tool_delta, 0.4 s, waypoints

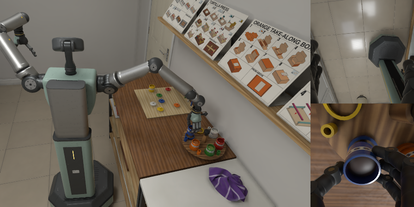R 374 994 1136, 1 100 -2, 41 -2 -91, 48, tips 0 -34 145, 23 23 147, 0 32 146, -23 21 146. L -923 784 1586, 0 100 0, 99 0 15, 126, tips 0 76 145, 23 -74 147, 0 -74 147, -23 -74 147. Base. Camera 1104, 7 58 81, 99 -12 0

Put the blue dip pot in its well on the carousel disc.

R500503502499500500485t500515496i500490497m500492498r500493498 L501499501500500500500 B500500500
